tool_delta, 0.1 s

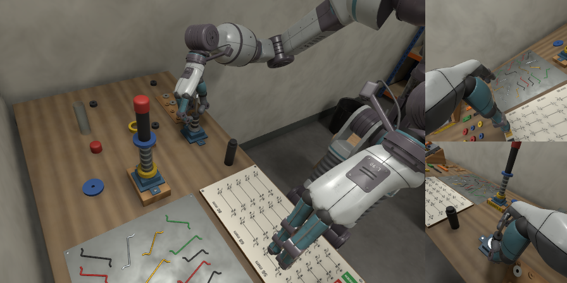R 5 569 694, 24 95 -20, -60 -2 -80, 20, tips 25 30 133, 26 86 135, 8 54 86. L 203 389 220, 0 100 0, 84 0 55, 119, tips 21 13 152, 30 -130 154, 6 -130 154. Base. Camera 644, 8 69 72, 99 -11 0

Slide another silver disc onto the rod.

R500500500500500500499t499501500i500501500m500501506 L500500500 B500500500
